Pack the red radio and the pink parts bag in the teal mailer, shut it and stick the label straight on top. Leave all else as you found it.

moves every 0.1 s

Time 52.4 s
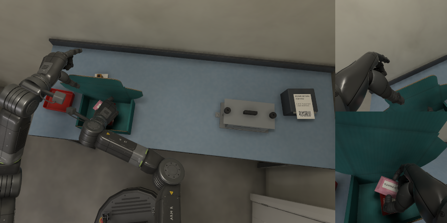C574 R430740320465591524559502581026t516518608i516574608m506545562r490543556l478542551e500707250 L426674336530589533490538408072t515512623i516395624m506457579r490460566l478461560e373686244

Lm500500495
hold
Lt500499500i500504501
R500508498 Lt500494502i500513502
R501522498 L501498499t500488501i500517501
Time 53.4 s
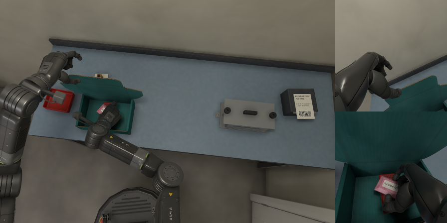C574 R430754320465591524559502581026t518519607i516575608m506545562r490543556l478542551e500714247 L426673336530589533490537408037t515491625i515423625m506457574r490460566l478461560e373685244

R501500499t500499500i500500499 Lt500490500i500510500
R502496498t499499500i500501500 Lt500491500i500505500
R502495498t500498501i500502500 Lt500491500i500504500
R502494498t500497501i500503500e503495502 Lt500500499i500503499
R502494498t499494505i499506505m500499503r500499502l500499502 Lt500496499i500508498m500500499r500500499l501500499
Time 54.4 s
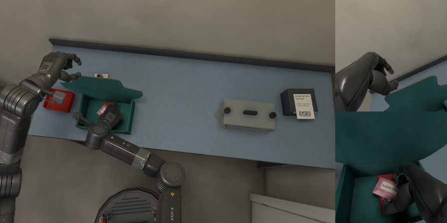C574 R431752319465591524559502581041t515509617i515585618m506544571r490540562l478540556e502713248 L426673336530589533490538408010t516472624i516437624m506457573r490460565l478461559e373685244

Rr500500502 Lt499502501i499495501m500500502r500500501l500500501
Rm500500501r500500502
Rr500500502l501500501
Rr500500502
L500498498
Rl500499501
hold
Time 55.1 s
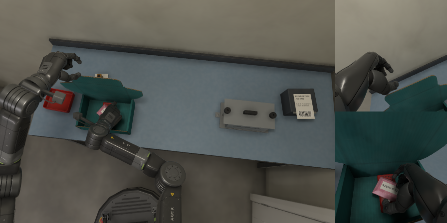C574 R431752319465591524559502581040t515509617i515585618m506544574r490540566l479539559e502713248 L426673336530589533490537408014t515474625i515433625m506456575r490460566l478461559e373685244

hold
R501481499 L501521498
R501463498 L501540497
R501452493501499502500 L500534497
R501451486502498503500e512484506 L500512498
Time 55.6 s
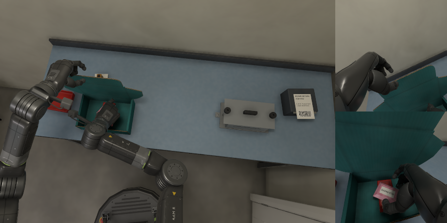C574 R431737317463590524558502581040t515509617i515585618m506544574r490540566l478539559e503709250 L426684335530589533490538408014t515474625i515433625m506457575r490460566l478461559e372694242

R504451474503497505500e519488503
R507451464505496508500e524493500
R514453461506496510500e532498496
R524456465506495511500e539499492
R539467478506494511500e552502483
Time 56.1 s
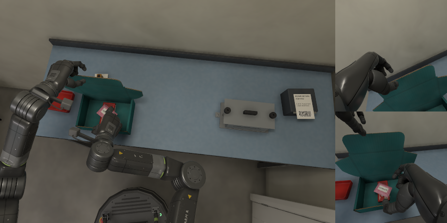C574 R438713301448580529552502585040t515509617i515585618m506544574r490540566l478539559e518706249 L426685335530589533490538408014t515474625i515433625m506457575r490460566l478461559e372694242

R553479491506494511500e565504473
R562490503506495510500e569504464
R563497509505496510500e565501458
R563500515506495510500e561498453
R559503519506495510500e551495454
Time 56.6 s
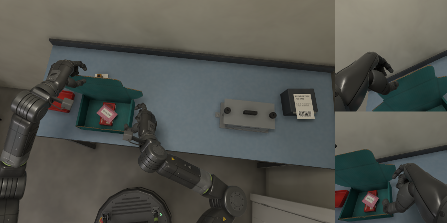C574 R469710305432566532544502590040t515509617i515585618m506544574r490540566l478539559e550706230 L426685335530589533490538408014t515474625i515433625m506457575r490460566l478461559e372694242

R548507530506495510500e532497467
R536511543506495511500e513501484
R517517553506495510500e493508504
R503518554506496509500e480511517
R495512535504498506500e482509515
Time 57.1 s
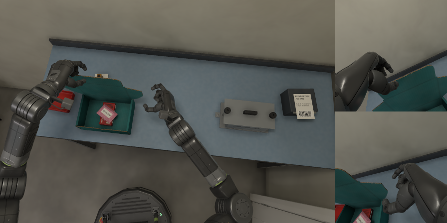C574 R481717328420551531536500593040t515509617i515585618m506544574r490540566l478539559e555707225 L426685336530590533490537408014t515474625i515433625m506457575r490460566l478461559e372694242

R496503513
hold
hold
hold
hold
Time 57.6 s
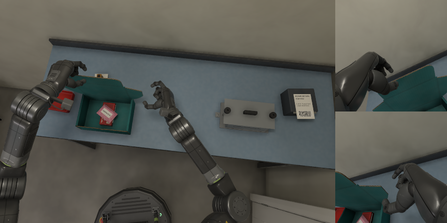C574 R480717329419550532536500593040t515509617i515585618m506544574r490540566l478539559e553708226 L426685335530589533490538408014t515474625i515433625m506457575r490460566l478461559e372694242

hold
R497499500 L498499500
R496499499 L498499500
L498499499
hold
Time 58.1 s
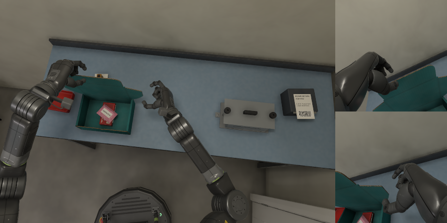C574 R480717330419550532536500593040t515509617i515585618m506544574r490540566l478539559e552709227 L426685336530589533490537408014t515474625i515433625m506457575r490460566l478461559e372694242

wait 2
Rt500498501i500502502
Rt500494504i499508506
Rt501487506i499514506
Rt499483505i500515504
Rt500486502i501512501
Rt501493500
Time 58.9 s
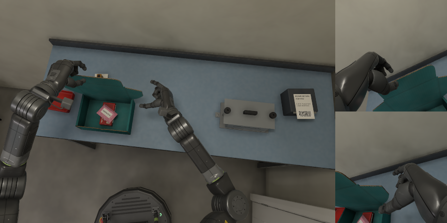C574 R480717330419550532536500593068t515491624i515604624m506544574r490540566l478539559e552709227 L426685336530589533490537408014t515474625i515433625m506457575r490460566l478461559e372694242

Rt500497499
hold
Rt499500500i500499500
Rt500506501i500494501 L499503499
R499498499t500512501i500489501 L499510499
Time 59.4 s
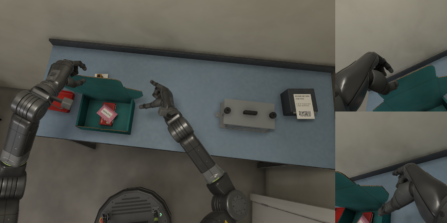C574 R480717330419550532536500593067t515489623i515600626m506544574r490540566l478539559e552709227 L426685336530589533490538408014t515474625i515433625m506457575r490460566l478461559e372694242

R499497499t500515501i500490500 L499514499
Rt500513500 L499513499t500497500
Rt500513500i500493499 L499512498t500493500i500504500
Rt500513500i500490500 L499512498
Rt500513500i500489500 L499508498t500494500i500504500
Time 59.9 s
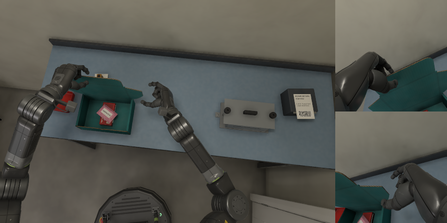C574 R479717330419550532536500593038t515511624i515585625m506544574r490540566l478539559e552709227 L426693336530589533490538408008t515469625i515435625m506457575r490460566l478461559e371699241

Rt500510500i500488500 L499503499t500495500i500504500
Rt500509500i500488500 Lt500495500i500504500
Rt500508500i500489500 Lt500495500i500505500
Rt500501499i500496499 Lt500495500i501505500
Rt500498500i500498500 Lt500495500i501505500
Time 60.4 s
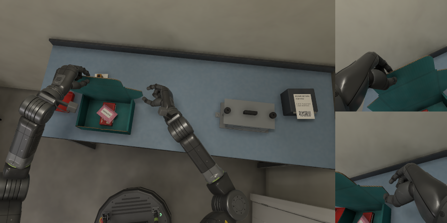C574 R480717330419550532536500593017t515524624i515569625m506544574r490540566l478539559e552709227 L426694336530589533490538408000t515461625i516442625m506457575r490460566l478461559e371700240

Rt500502500i500499500 Lt500495499i501505500
Rt500505499i500495499 Lt500498499i500503500
Rt500500501i500499500 Lt501493498i501506498m500500499
R500498498t500499500 L499498498t501488495i502511495m500500497r500500497l501500497
Rt500504499i500496499m500500499r500500499 Lt501484494i502514494
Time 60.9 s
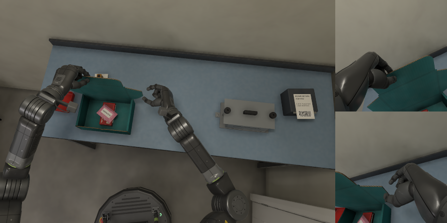C574 R480717330419550532536500593016t515524624i516567625m506544574r490540566l478539559e553709227 L426694336530590533490537408000t515459625i517445625m506456573r490460565l478461559e371700240

R500498498t500501500i499500500m500500501r500500501 Lm500500497r500500497
Rt500505499i500495499m500500499r500500499 Lm500500497r500500497l501499497
Rt501509498i501492498m500500497r500500497l501501498 Lm500500497
Rt500500501i500502500m500500501r500500501l501500500 Lm500500497r500500497
Rm500500502r500500501 L499498497504500500500m500500497r500499497l500500498
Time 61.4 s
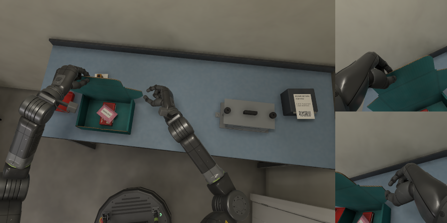C574 R480717329419550532536500593005t516532623i516561624m506543572r490540564l479539558e553708226 L426694336530590533490537408000t515458624i516445625m506456569r490460560l479460554e371700240

L498500492514500499500
Rt500498500l500500501 L497503486523500497500m500500497r500499498l500500498
L497506480528500497500e480549471
L497508477529500497500m500500497r500499498l500499499e486550466
L498514477529500497500e495553461
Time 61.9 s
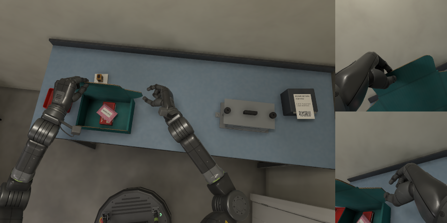C574 R480717329419550532536500593013t515527624i515567625m506544575r490540566l479539560e553708226 L425695331532573560492565425000t515458624i516444625m506456565r490459558l479460552e363718229

L498519479529500496500e508555457
L498525483527500497500t501487495m500499498r499499499l500499499e520554456
L498530488525500497500e534549457
L499535495523500498500t501490497m500499499r499498499
L499537500522500498500
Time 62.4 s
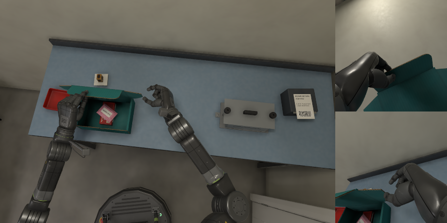C574 R480716329419550532536499593013t515527624i515567625m506544575r490540566l479539560e553708227 L424702322536530588497595469000t516453622i516441626m507455562r490458556l478458551e374743209

L500538505521500498500t500495498r500499500
L501533507518499498500e543505494
L501521505510499498500
L499507502502499499500t502490496
L499495499493500501500
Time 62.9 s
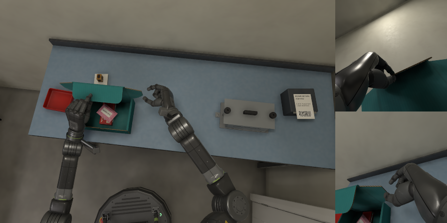C574 R480717329419550532536500593013t515527624i515567625m506544575r490540566l479539560e553708227 L425712323536505593500600494000t515457624i516442626m507455562r490457556l478458551e391747204

L499488497486500502500t501493497i502511496
L499483497483500502500t500498499i500502499
L499480498482500501500t500501500i500498500
L500479501483500501500t500501500i500498500e468485518
L500481502484500501500t500503500i500498500
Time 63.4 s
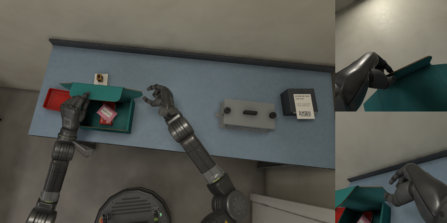C574 R480717329419550532536500593013t515527624i515567625m506544575r490540566l479539560e553708227 L424705323536531588497595468000t515458624i516441626m507455562r490457556l478458551e376744208

L500484503487500502500t500503500i500498500
L499488502490500501500t500510501i499493500m500500502r500501502l500501501
L499493501t500510501m500503504r500500504l501503503
Li499496500m500501505r500501504l500501504
Lt500504500i500501500m500502505r500503504l500501503
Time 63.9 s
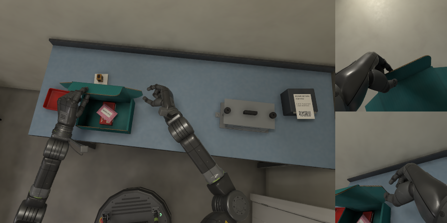C574 R480717329419550532536500593013t515527624i515567625m506544575r490540566l479539560e553708226 L425701324535544583495589455008t515468625i515434626m507457566r490457559l478460554e370738214

Lt500502500m500500507r500503504l500499504
L499498498r500501504l501501504
L498494489m500499504r500499503l501501504
L496487476r500500502
L484480472495501497500t501504500i500497500m499499501r500500502
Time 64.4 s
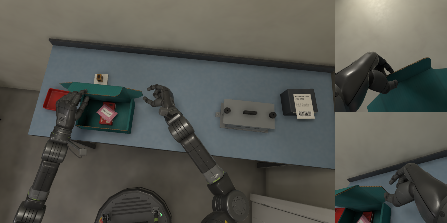C574 R480717330419550532536500593013t515527624i515567625m506544575r490540566l479539560e553708226 L424699320535544583495589455009t515470625i515435626m507457573r490459565l479461559e368739212

L468475478489502493500
L454475493483503488500t500503500
L446479510479504485500
L446486528476505483500
L449491540475506482500
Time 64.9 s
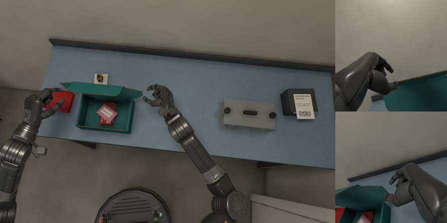C574 R480717329419550532536500593013t515527624i515567625m506544575r490540566l479539560e553708227 L403689319550557565509571430014t515474625i515433626m506456574r490460566l479461559e346724216

L455499545475505481500
L460508545474505481500
L471526536474505481500
L480542525475505482500
L490558515475505482500
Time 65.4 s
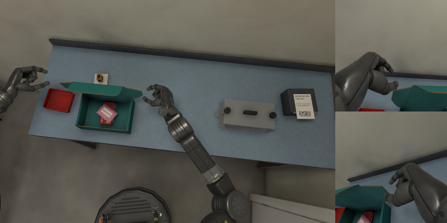C574 R480717329419550532536500593013t515527624i515567625m506544575r490540566l479539560e553708226 L386696337573559534518532407014t515474625i515433626m506456574r490460566l479461559e346707228

L496562507477505483500
L500548501483503488500
L500522499
L500503498498500499500
hold
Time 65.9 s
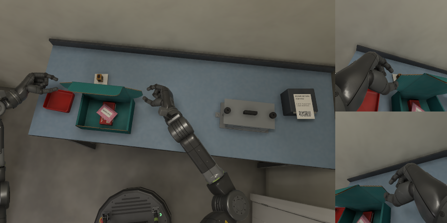C574 R480717329419550532536500593013t515527624i515567625m506544575r490540566l479539560e553708226 L385717340586550514515501401014t515474625i515433626m506456574r490460566l479461559e353706232

hold
R492500500 L507499499
R484500502 L514499499
R481499502 L518499498
R483498501t500503500i500499500 L516498498t500496500i500504500
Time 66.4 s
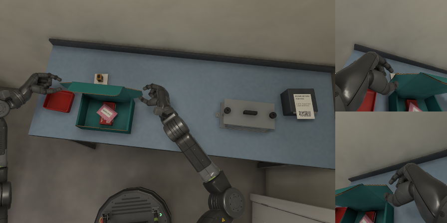C574 R475717330419550531536500593013t515527624i515567625m506544575r490540566l479539560e550710229 L390717339586550513515500401014t515474625i515433626m506456574r490460566l479461559e354708232

R484499500t500505500i500497500 L515498497t500493500i500506500
R485499500t500505500 L514499497i500506500
R490499500t500504500i500497500 L509499498t500494500i500506500
Rt500504500i500497500 Lt500495500i500506500
Rt500504500i500497500 Lt500495500i501506500
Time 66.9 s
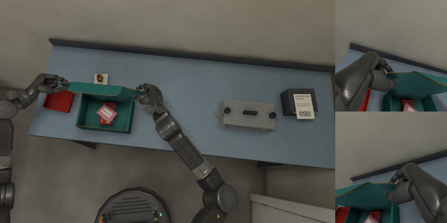C574 R469717331419550532536500593006t515533624i515564625m506544575r490540566l479539560e546712231 L395717339586550513515500401002t515465625i516441626m506456574r490460566l479461559e355709231

Rt500504500i500497500 L500499498t500495500i501507500
Rt500504500i500497500 Lt500495500i501506500
Rt500504500i500497500 Lt500495499i500503499
Rt499504500i500496500 Li501506498
Rt500504500 Lt501491496i502511496m501500498r500500498l500499498
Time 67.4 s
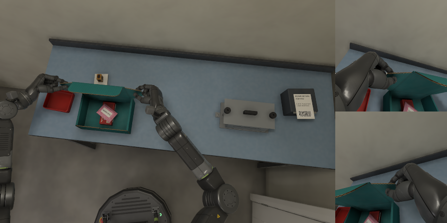C574 R469717331419550532536500593000t515539624i516559625m506544575r490540566l479539560e546712231 L395717339586550513515500401000t515461625i516446626m506456574r490460566l479461559e355710231

Rt500504500i501496500 Lt501486495i503516494m501500497r500500497l501500497
Ri500496500 Lt501486495m500500497l501500497
Rt500503499i500497499m500500499 Li502515494m500500497r500500497l501499497
Rt501509497i501492497m500500497r500500498l500500498 Lm500500497r500500497l501500498
Rt501514494i502488494r500500497 Lt502486495m500500497l500500498
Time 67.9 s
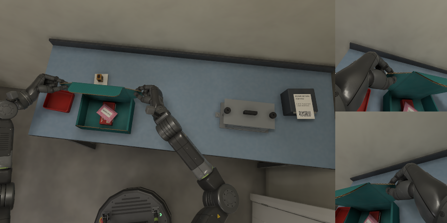C574 R469717331419550532536500593000t515542624i516556625m506544574r490540566l479539559e546712231 L395717339586550513515500401000t515460624i517447626m506456569r490460562l479460555e355710231

Ri502488495m500500497l501500497 Lm500500497r500500497l500500498
Ri502487495m500500497r500500497
R499499496500506500500m500500497r500500497l501501497 L499499497500494500500m500500497r500499497l500499498
R498499492500517499500m500500497r500500497 L500500492500483500500e488522482
R496499488500525500500t502513495m500500497r500500497l500500498 L500500487500475500500m500500497l500499498e488530475
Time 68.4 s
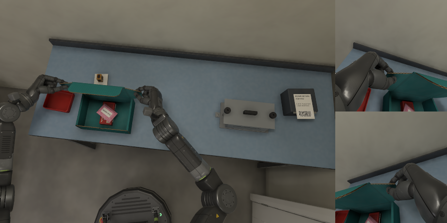C574 R469717330423550539545500589000t515543624i516556625m507544569r490540561l479540555e544715230 L395717338584550522525500403000t515460624i517447626m506456565r490459558l479460552e353713228

R494499486501526500500m500500497r500500497l500500498 L502499483500474500500m500499498r500499499e494530476
R492499485501525500500 L504499483501476500500
R490500484501524500500m500500497r500501498l500501498e467518506 L507500483501477499500
R487500484501522501500e466515507 L510500482501478499500r499499499l500499500
R484500484502518501500 L513500481502481499500
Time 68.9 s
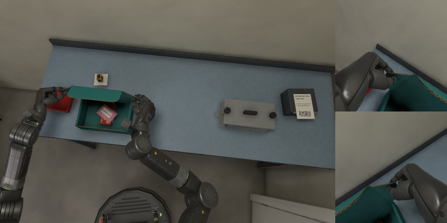C574 R467717324445549567577499564000t514544623i516557625m507544565r491540558l479540553e529726231 L396717332569550553560501420000t514459624i517447626m506455563r490458557l478459551e355728218

R481501484502514500500t504510497m500501498r499501499l500501499 L515501482502485499500
R479502485502510500500 L516502483502489499500
R479504487503508500500 L517503484503491499500
R481505488504508500500r500502499 L517505485504492499500e518515489
R483507487505506499500 L515507485505494499500e511513488
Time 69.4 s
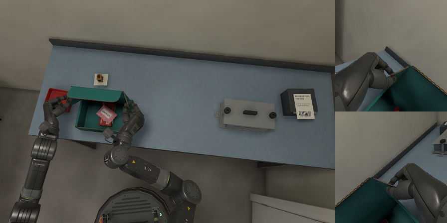C574 R459719317463544582590497543000t516544624i516557625m507545563r490542556l478542551e516732232 L402718324554545572579504439000t516459624i516446626m506455563r490458556l478458551e365738212

R486511486506503499500 L511510484506497499500e504513483
R489514485507500499500 L508514483507500499500e501515478
R493516485508497499500 L506517484508503499500e498515475
R495519486508495498500 L504519485508504499500t500488495r500499499e496515473
R495521487508494497500 L503521487508505500500
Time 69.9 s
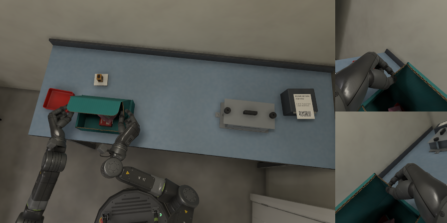C574 R456723311466534587591491539000t517543624i516558625m507545563r490543556l478542551e516737226 L403723317552534578581510442000t517459624i516445626m506455563r490458556l478458551e365745201

R496522489508494497500e514506487 L503522489508506500500
R496522491507494498500t500512495e513504488 L503523491508506500500
R497523493507495498500e511504489 L502523492507505500500
R497522494506496498500 L502523494506503500500
R498520496505497498500 L502521496505502500500
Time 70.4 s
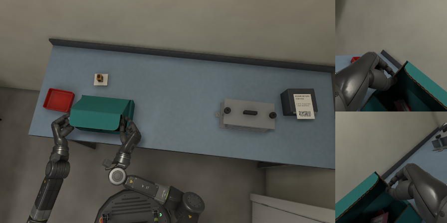C574 R455733305461521590588480543000t516541624i516558625m507545563r490543556l478542551e521740220 L403732310557521579577521439000t516462624i516445626m506455563r490457556l478458551e367751188

R498513499 L502514499
hold
L502505502
hold
L500500501500500500500
